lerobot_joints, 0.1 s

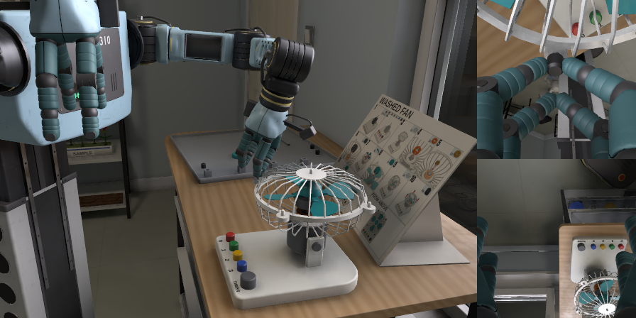R joints -15 111 46 121 -57 103 101, 342 -292 370, 0 0 -100, -57 82 0, 112, tips 19 -66 131, 19 66 131, -19 66 131, -19 -66 131. L joints 86 24 -85 88 -79 103 -29, 427 72 189, -31 5 -95, -8 -100 -3, 9, tips 19 12 130, 19 -14 131, -19 -6 131, -19 5 131. Torso joints 733. Base. Camera 676 -653 483, -34 88 -34, 93 36 1
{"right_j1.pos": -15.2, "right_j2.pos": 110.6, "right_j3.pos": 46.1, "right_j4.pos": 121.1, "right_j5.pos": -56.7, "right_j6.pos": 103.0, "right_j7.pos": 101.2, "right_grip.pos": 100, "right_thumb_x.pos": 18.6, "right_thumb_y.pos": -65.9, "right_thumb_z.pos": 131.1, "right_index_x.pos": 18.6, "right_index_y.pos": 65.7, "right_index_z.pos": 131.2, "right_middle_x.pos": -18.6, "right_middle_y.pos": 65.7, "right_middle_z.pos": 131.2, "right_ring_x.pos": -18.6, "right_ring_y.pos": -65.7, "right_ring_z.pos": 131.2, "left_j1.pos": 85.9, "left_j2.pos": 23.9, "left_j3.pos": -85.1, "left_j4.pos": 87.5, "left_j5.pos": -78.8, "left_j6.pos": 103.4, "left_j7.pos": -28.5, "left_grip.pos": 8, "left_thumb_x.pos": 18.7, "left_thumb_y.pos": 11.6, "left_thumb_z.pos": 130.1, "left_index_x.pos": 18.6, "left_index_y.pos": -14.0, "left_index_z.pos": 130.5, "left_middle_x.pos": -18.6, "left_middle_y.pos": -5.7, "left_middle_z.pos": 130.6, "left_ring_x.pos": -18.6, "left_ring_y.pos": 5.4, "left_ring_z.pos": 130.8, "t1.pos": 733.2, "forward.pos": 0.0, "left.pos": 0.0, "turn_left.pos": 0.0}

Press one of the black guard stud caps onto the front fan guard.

{"right_j1.pos": -15.2, "right_j2.pos": 110.6, "right_j3.pos": 46.1, "right_j4.pos": 121.1, "right_j5.pos": -56.7, "right_j6.pos": 103.0, "right_j7.pos": 101.2, "right_grip.pos": 100, "right_thumb_x.pos": 18.6, "right_thumb_y.pos": -65.8, "right_thumb_z.pos": 131.2, "right_index_x.pos": 18.6, "right_index_y.pos": 65.7, "right_index_z.pos": 131.2, "right_middle_x.pos": -18.6, "right_middle_y.pos": 65.7, "right_middle_z.pos": 131.2, "right_ring_x.pos": -18.6, "right_ring_y.pos": -65.7, "right_ring_z.pos": 131.2, "left_j1.pos": 85.7, "left_j2.pos": 24.0, "left_j3.pos": -85.3, "left_j4.pos": 87.7, "left_j5.pos": -79.0, "left_j6.pos": 103.1, "left_j7.pos": -28.6, "left_grip.pos": 0, "left_thumb_x.pos": 18.8, "left_thumb_y.pos": 4.3, "left_thumb_z.pos": 127.2, "left_index_x.pos": 18.6, "left_index_y.pos": -1.2, "left_index_z.pos": 125.4, "left_middle_x.pos": -18.6, "left_middle_y.pos": 8.3, "left_middle_z.pos": 123.4, "left_ring_x.pos": -18.6, "left_ring_y.pos": -8.6, "left_ring_z.pos": 123.6, "t1.pos": 733.2, "forward.pos": -0.1, "left.pos": 0.1, "turn_left.pos": 0.0}
